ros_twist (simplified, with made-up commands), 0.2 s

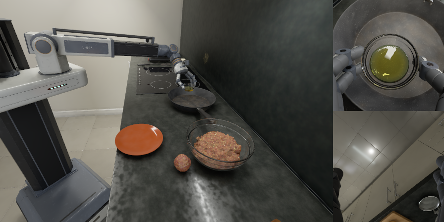R 569 -319 288, 0 0 -100, 0 100 0, 126, tips 0 -75 146, 12 74 147, -12 74 147. L 550 682 86, 68 -19 -70, -26 -97 1, 65, tips 0 44 145, 12 -40 147, -12 -36 147. Camera 999 -162 473, -50 69 -52, 80 60 3

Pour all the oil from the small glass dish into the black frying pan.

right_twist: {linear: {x: 0.000, y: 0.000, z: 0.000}, angular: {x: 0.00, y: 0.00, z: 0.00}}
right_gripper: {position: 0.126}
right_thumb: {thumb_x: 0.000, thumb_y: 0.000, thumb_z: 0.000}
right_index: {index_x: 0.000, index_y: 0.000, index_z: 0.000}
right_middle: {middle_x: 0.000, middle_y: 0.000, middle_z: 0.000}
left_twist: {linear: {x: 0.000, y: 0.000, z: 0.000}, angular: {x: 0.00, y: 0.00, z: 0.00}}
left_gripper: {position: 0.051}
left_thumb: {thumb_x: 0.000, thumb_y: 0.000, thumb_z: 0.000}
left_index: {index_x: 0.000, index_y: 0.000, index_z: 0.000}
left_middle: {middle_x: 0.000, middle_y: 0.000, middle_z: 0.000}
